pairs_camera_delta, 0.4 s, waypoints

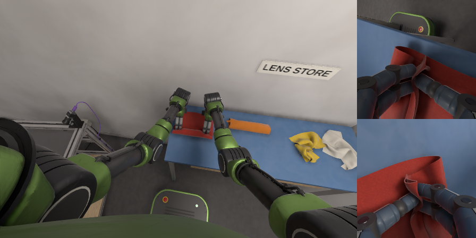R 173 75 942, -9 90 42, -27 38 -88, 0, tips 0 -6 142, 12 6 145, -12 7 145. L -3 51 956, -10 90 42, 0 -42 91, 0, tips 0 6 141, 12 -9 145, -12 -8 144. Base. Camera 1710, 0 -51 -86

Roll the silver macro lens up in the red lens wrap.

R: position x=-1 y=+9 z=+0 rotation rx=+0.6 ry=+0.1 rz=+0.0 thumb thumb_x=+0 thumb_y=+9 thumb_z=-4 index index_x=+0 index_y=-9 index_z=-4 middle middle_x=+0 middle_y=-10 middle_z=-4 | L: position x=-1 y=+8 z=+0 rotation rx=+0.0 ry=-0.2 rz=+0.1 thumb thumb_x=+0 thumb_y=-7 thumb_z=-4 index index_x=+0 index_y=+8 index_z=-4 middle middle_x=+0 middle_y=+7 middle_z=-3
